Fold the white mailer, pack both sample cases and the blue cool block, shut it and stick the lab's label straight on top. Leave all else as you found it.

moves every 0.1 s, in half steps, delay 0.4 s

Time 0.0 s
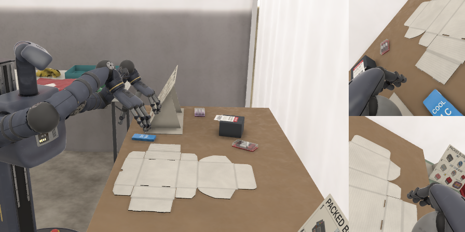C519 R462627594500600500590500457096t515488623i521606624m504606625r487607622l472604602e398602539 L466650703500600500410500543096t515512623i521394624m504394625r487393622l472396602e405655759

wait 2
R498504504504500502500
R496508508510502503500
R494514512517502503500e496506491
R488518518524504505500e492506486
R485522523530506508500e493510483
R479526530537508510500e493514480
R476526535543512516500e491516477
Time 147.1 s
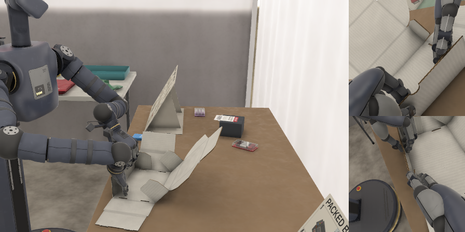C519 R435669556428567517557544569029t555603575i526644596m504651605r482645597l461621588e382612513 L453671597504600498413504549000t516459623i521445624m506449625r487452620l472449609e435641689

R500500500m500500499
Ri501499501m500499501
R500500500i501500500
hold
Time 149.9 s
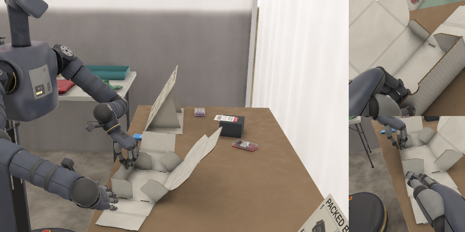C519 R429667516447577537563506577030t555603575i527643597m504653602r482645597l460621588e372612508 L453671597504600498413504549000t515459623i521445625m504450625r488452621l472449609e435641689

Rt529467515i497495505m500495503r501498501l501500499
Rt525433531i495493506m500490504r502497502l503502498
Rt493405538i495491506m500485504r504491505l506504496
Rt448398523i497493504m500486502r504491504l507505495 Li499510496r500502499
Rt436424503i499494503l505505494
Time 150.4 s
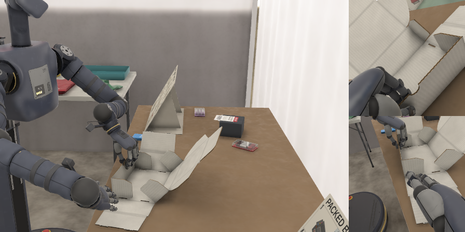C519 R430667516447576537563507577031t557602575i527643597m504653602r482645597l461619590e373612508 L453671597504600498413504549000t515459623i521445625m504450624r488452621l472449609e435641689

Rt453459492m500494500r501496501
Rt478482490r501497501
Rt494492493
R504500502500502500500t495496496m500499500
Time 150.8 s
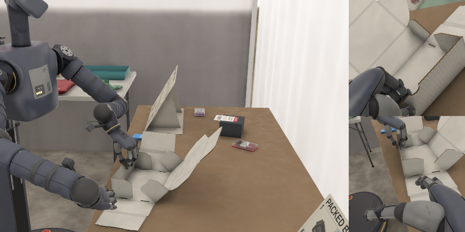C519 R430667516447576537563507577096t564508617i522633605m504637608r486636603l467622587e373612508 L453671597504600498413504549000t515459623i521445625m504450624r488452621l472449609e435641689

R519502509505512504500t498499498
R537504518511528512500
R558506530517542517500
R571506537521552519500
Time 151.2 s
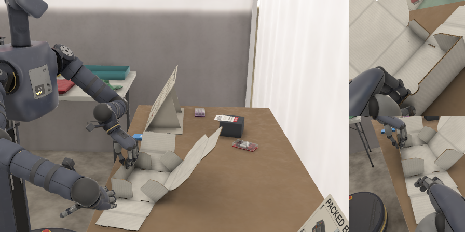C519 R430667516447576537563507577096t517465608i521630607m504631608r488631604l470623585e373612508 L453671597504600498413504549000t515459623i521445625m504450624r488453620l472449609e435641689

R574506541522556521500
R574508541524558522500e499520508
R575508542524558522500
R573508543524560522500 Lm501513493r501502499
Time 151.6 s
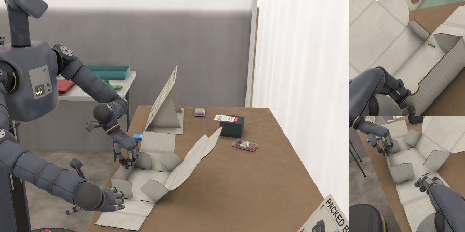C519 R437667520450570551576507565096t515464606i521630607m504630608r488631604l470623585e376614510 L453671597504600498413504549000t515459623i521445625m504450624r488453620l472449609e435641689

R573506543524560522500
R570506543524558522500
R572506545522558521500 Lm499512493r500502499
R570506546521558519500e480510497
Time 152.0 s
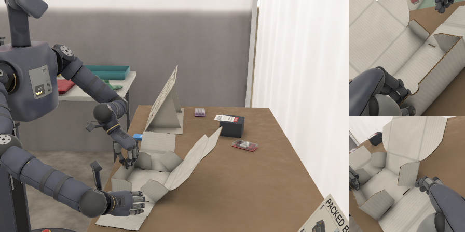C519 R453668531468551579594513530096t515464606i521630607m504630608r488631604l470624585e377619513 L453671597504600498413504549000t515459623i521445625m504450624r488453620l472449609e435641689

R552504551514540512500
R530504555506518505500 Lm503513492
R514504539
hold
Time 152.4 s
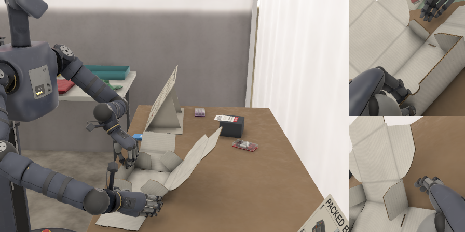C519 R469668541498533594596527492096t515464606i521630607m504630608r488631604l470624585e373624513 L453671597504600498413504549000t516460623i521445624m506450625r488453620l472449609e435641689

R501502502499500498500
hold
hold
R504500509
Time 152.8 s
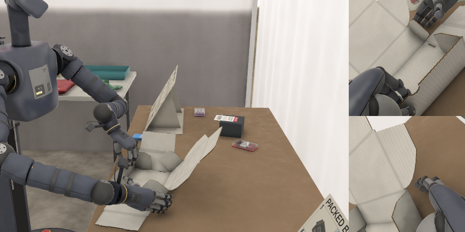C519 R477668551514527595591533477096t515464606i521630607m504630608r488631604l470624585e372625514 L453671597504600498413504549000t515460623i521445624m502450624r488453620l472449609e435641689

R505500521
R505502531500500497500
R501502532499500496500
R489500525498500494500
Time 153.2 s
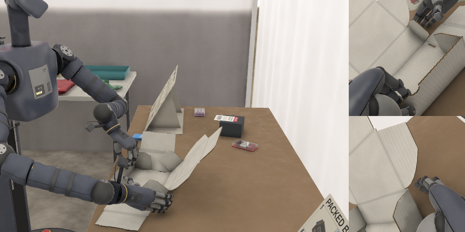C519 R477668551514527595592533477096t515464606i521630607m504630608r488631604l470624585e372625514 L453671597504600498413504549000t515460623i521445624m502450624r488453620l472449609e435641689

R476496515497500492500
R469496508496500491500
R469496508497500490500
R470498509499500491500i499499501
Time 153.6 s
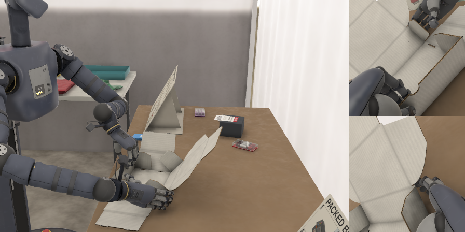C519 R478668557515527595592531477096t515464606i521630607m504630608r488631604l470624585e372626514 L453671597504600498413504549000t515460623i521445624m502450624r488453620l472449609e435641689

R470498509499500491500
R475498506e474498491 Lt498481492m503513492r501503498
R484500504498498494500e482500496
R492504503498498487500e485516506
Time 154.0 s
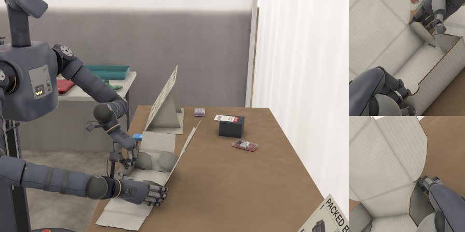C519 R472667559517529594594524476096t515464606i522630606m504630608r488631604l470624585e364627512 L453671597504600498413504549000t515460623i521445624m502450624r488453620l472449609e435641689

R497512502497500482500i500498501e486534518 Lm501512493r500502499
R500510500497500490500e489528515
R500506500498500497500e496512508
R501506502499500498500i501499501e498504504 Lm500511494
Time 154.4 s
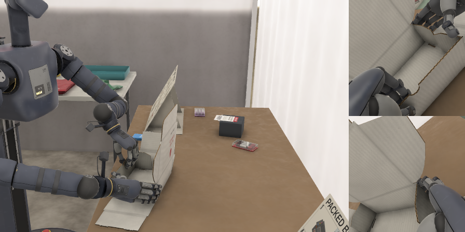C519 R467667560518529594595519476096t515464606i521630606m504630608r488631604l470624585e359628511 L453671597504600498413504549000t515460623i521445624m504450625r488453620l472449609e435641689

hold
Rt495501501
Ri501499502 Lt498485494i499507497m498508495
Rt494501501 Lt499495498i500502499m499503498r500501500
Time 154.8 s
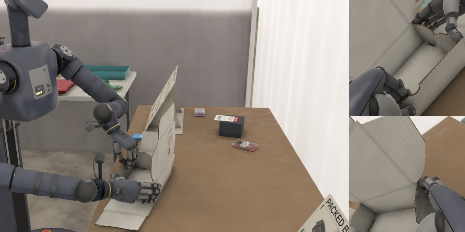C519 R466668560520529594596511476096t518463606i520630607m504630608r488631604l470624585e357632513 L453671597504600498413504549000t515460623i521446624m505450625r488453620l472449609e435641689

Rt493501501 Lt500501500i500499500m500499500r500499500l500499500
Ri501498501 Lt500502500i500498500m501498500r500497500l500497500
Rt492501500i501497501 Lt500503500i500496500m501496500r500496500l500496500
Rt492501500 Lt499503500i500495500m501496500r500495500l500495500
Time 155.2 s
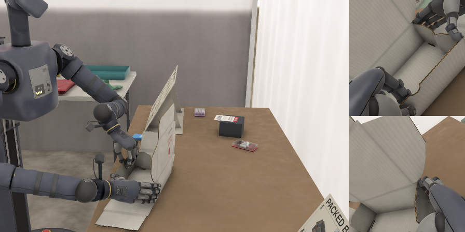C519 R466668560520529594596511476096t518463606i521630607m504630608r488631604l470624585e357632513 L453671597504600498413504549000t516460623i521446624m507450625r488454620l472449609e435641689

Rt491501500 Lt499513501i500487501m501484501r500485501l499484500
Rt491501500 Lt499520501i500481501m500482501r500475502l500478500
Rt491501500i500499501 Lt500516501l500484501
Rt491501500 Lm497490500r500487501l501488500
